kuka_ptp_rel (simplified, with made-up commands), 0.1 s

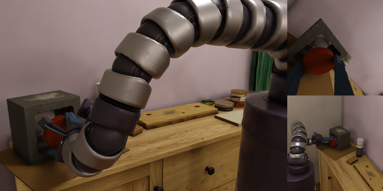R joints -104 28 -11 18 97 -31 95, 105 665 144, 88 47 2, 21 -44 87, 111. Torso joints 224. Camera -618 346 403, 97 10 -24, 10 -99 0

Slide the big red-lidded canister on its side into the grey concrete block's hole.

PTP_REL {A1 0.29, A2 0.11, A3 0.08, A4 -0.11, A5 -0.48, A6 0.02, A7 -0.20}
GRIP(105.7)
